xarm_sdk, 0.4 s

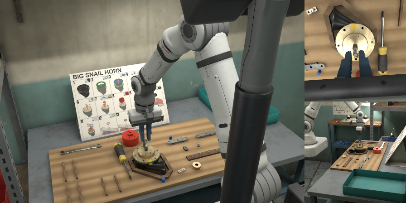R 512 122 1002, -1 0 -100, 3 100 0, 13. Base. Camera -400 420 1704, 82 -29 -50, -34 -94 -1
arm.set_servo_cartesian([511.8, 122.0, 1002.1, -179.9, -0.8, 178.1])
arm.set_gripper_position(99)
base.move(0.0, 0.0, 0.0)

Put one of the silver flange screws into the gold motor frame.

arm.set_servo_cartesian([502.3, 76.5, 1024.4, -179.9, -0.6, 179.1])
arm.set_gripper_position(168)
